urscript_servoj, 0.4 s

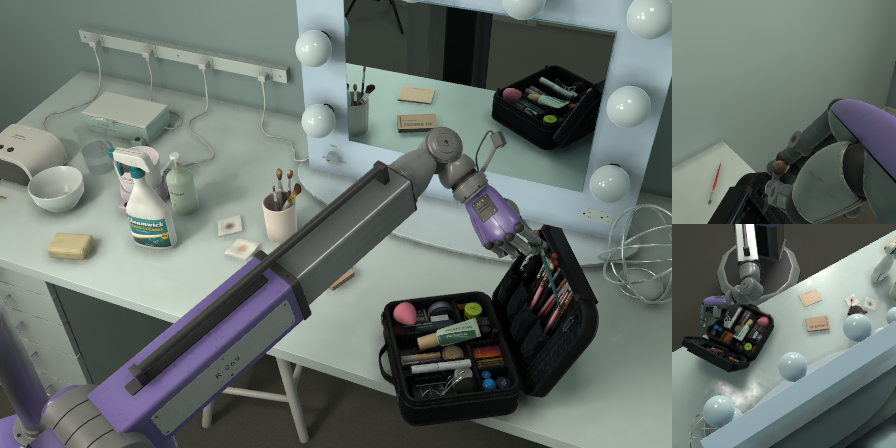R joints -21 101 234 -59 -93 133, 815 92 348, 65 -26 -72, -28 -96 10, 0, tips 15 40 122, 23 57 122, 6 54 123, -9 31 76, -18 32 68. Torso joints 594. Camera 174 -710 1290, 25 70 -67, 93 -37 -4
servoj([-0.3665, 1.7656, 0.234, -1.0281, -1.6244, 2.3133])
rq_move(255)
set_thumb([0.015, 0.040, 0.122])
set_index([0.023, 0.057, 0.122])
set_middle([0.006, 0.054, 0.123])
set_ring([-0.009, 0.031, 0.076])
set_little([-0.018, 0.032, 0.068])
set_torso([0.594])

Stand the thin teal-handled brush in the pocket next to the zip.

servoj([-0.3175, 1.7299, 0.256, -1.0222, -1.5881, 2.3265])
set_thumb([0.015, 0.041, 0.121])
set_index([0.023, 0.056, 0.122])
set_middle([0.006, 0.053, 0.123])
set_little([-0.017, 0.032, 0.068])
